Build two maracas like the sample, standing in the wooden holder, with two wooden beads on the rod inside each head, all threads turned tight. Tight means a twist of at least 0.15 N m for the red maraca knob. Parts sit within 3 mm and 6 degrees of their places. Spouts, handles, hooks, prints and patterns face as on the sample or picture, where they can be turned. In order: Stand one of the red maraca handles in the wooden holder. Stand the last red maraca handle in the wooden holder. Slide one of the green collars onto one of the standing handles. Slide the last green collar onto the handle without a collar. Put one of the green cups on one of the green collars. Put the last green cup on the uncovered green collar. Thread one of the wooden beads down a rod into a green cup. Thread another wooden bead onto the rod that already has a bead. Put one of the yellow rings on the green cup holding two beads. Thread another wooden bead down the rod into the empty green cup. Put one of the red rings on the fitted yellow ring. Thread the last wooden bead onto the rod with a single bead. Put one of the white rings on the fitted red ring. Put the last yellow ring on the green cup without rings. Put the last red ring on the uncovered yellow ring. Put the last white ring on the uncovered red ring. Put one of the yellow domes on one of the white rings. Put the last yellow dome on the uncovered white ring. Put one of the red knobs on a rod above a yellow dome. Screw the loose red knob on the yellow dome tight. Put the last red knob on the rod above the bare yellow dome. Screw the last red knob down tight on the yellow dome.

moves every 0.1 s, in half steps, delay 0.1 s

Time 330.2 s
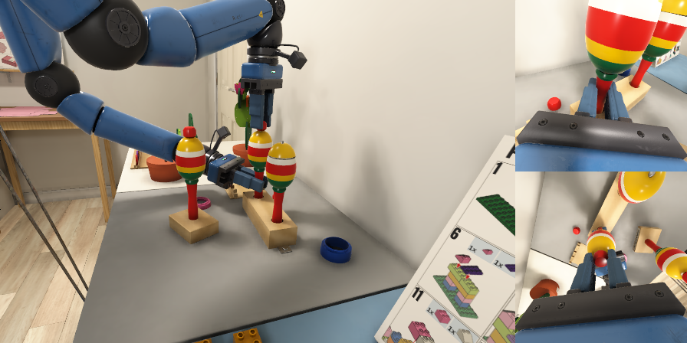C520 R500528408500600500437500422024e449487350 L504562406589519458457501410018e387510410

R499500497500616500500
R499500497500616500500
R500500500499618502500
R500500500499618502500
R498500499500618500500
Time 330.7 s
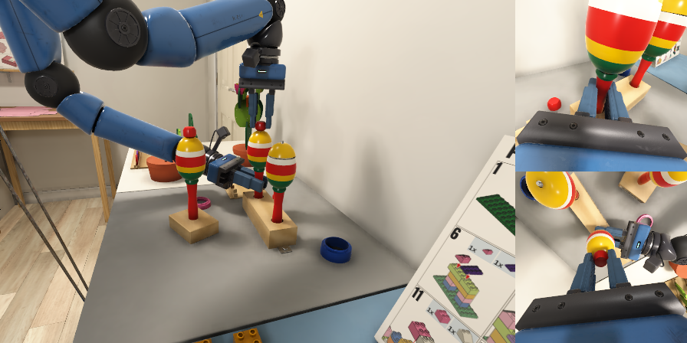C520 R500528408500600501403500522024e449487349 L504562406589519458457501410018e387510410

R498500499500618500500
R498500499499618502500
R498500499499616502500
R498500499497616501500
R498500499497618501500
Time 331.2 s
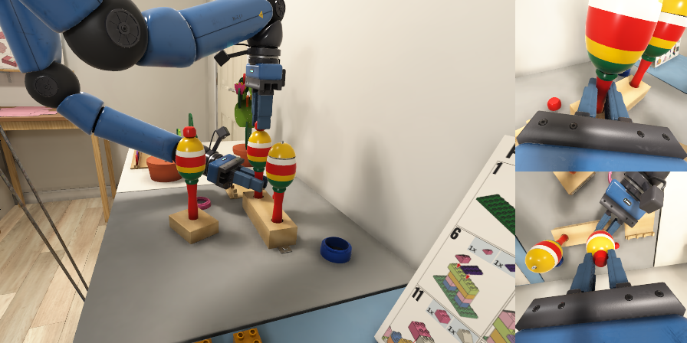C520 R500528408500600501477499597024e449487349 L504562406589518458457501410018e387510410

R498500499500618500500
R498498499500618500500
R498498499499618502500
R498498499499618502500
R497500501500616500500
